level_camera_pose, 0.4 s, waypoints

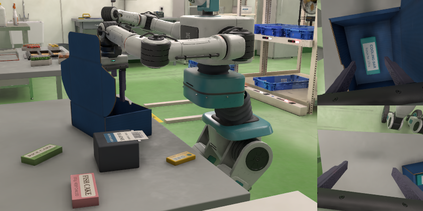R -216 303 1746, 0 100 0, 26 0 -97, 128. L -178 352 1399, 0 100 0, -81 0 -58, 82. Base. Camera 473, 0 26 97, 100 0 0
R446576686500600500526500403128 L456588600500600500419500442082 B500500500

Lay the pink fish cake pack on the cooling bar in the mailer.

L481579571502600495414500448086
